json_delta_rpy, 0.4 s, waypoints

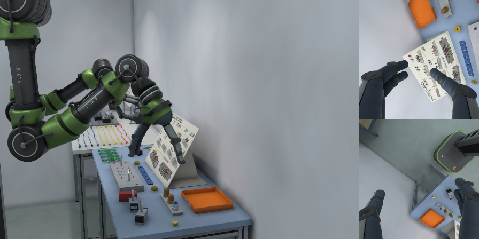R 401 -361 1147, 0 0 -100, -70 71 0, 126, tips 0 -75 146, 12 74 147, -12 74 147. L 458 219 1145, 78 0 -63, -54 53 -65, 40, tips 0 29 146, 12 -28 147, -12 -28 147. Base. Camera 175 -1329 1453, 28 94 -21, 96 -29 0

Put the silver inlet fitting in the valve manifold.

{"right": {"position": {"x": 0.2, "y": 0.0, "z": -0.1}, "rotation": {"roll": 0.1, "pitch": -0.1, "yaw": 0.0}, "thumb": {"thumb_x": 0.0, "thumb_y": 0.1, "thumb_z": 0.0}, "index": {"index_x": 0.0, "index_y": -0.1, "index_z": 0.0}, "middle": {"middle_x": 0.0, "middle_y": -0.1, "middle_z": 0.0}}, "left": {"position": {"x": 26.9, "y": -61.6, "z": -5.9}, "rotation": {"roll": -41.4, "pitch": 10.6, "yaw": 23.1}, "grip": 0.07, "thumb": {"thumb_x": 0.0, "thumb_y": -14.3, "thumb_z": -4.7}, "index": {"index_x": 0.0, "index_y": 11.9, "index_z": -3.1}, "middle": {"middle_x": 0.0, "middle_y": 11.9, "middle_z": -3.1}}, "base": {"forward": 0.0, "left": 0.1, "turn_left": 0.0}}
